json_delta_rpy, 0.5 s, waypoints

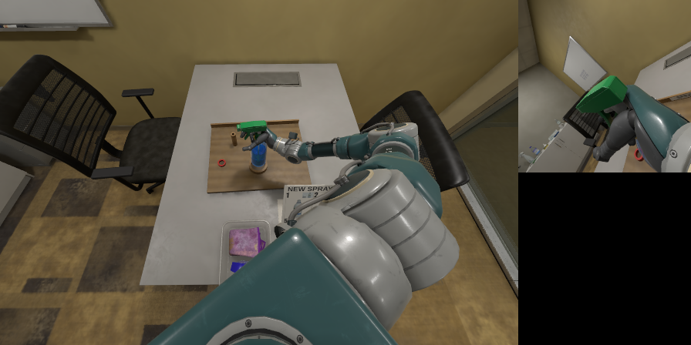R 517 -271 288, 45 89 -1, 88 -45 14, 39, tips 4 -10 120, 19 41 115, 5 47 120, -9 18 68, -24 17 73. Base. Head -37 62. Camera 104 -46 853, 37 -28 -88, -60 -80 0

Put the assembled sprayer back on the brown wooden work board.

{"arm": {"position": {"x": 0.8, "y": -0.3, "z": -14.9}, "rotation": {"roll": -0.4, "pitch": 0.4, "yaw": -0.1}, "grip": 0.39, "thumb": {"thumb_x": 0.2, "thumb_y": 0.3, "thumb_z": 0.1}, "index": {"index_x": 0.9, "index_y": -3.0, "index_z": -1.9}, "middle": {"middle_x": 0.0, "middle_y": -0.1, "middle_z": 0.0}, "ring": {"ring_x": -0.6, "ring_y": 3.2, "ring_z": -6.6}, "little": {"little_x": 1.5, "little_y": -1.7, "little_z": -3.4}}, "base": {"forward": -0.1, "left": 0.0, "turn_left": 0.0}, "head": {"pan": 0.1, "tilt": 0.0}}
